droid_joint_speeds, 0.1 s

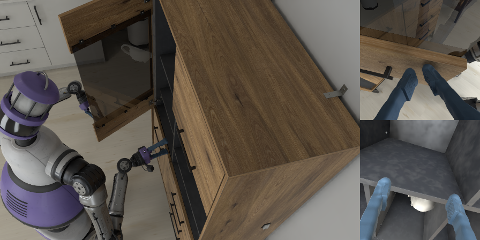R joints -22 22 -8 138 -60 -56 -24, 414 -375 123, 85 -52 4, 3 -3 -100, 89. L joints 29 25 -35 96 -100 81 -42, 449 65 -17, -12 -74 -66, -97 -7 25, 10. Torso joints 241. Camera -225 -738 1417, 52 24 -82, 49 -87 6

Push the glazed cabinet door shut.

[0.00, 0.00, 0.00, 0.00, 0.00, 0.00, 0.00, 0.11, -0.07, -0.29, -0.31, 0.23, -0.50, -0.38, 0.22, 0.90, 0.000]
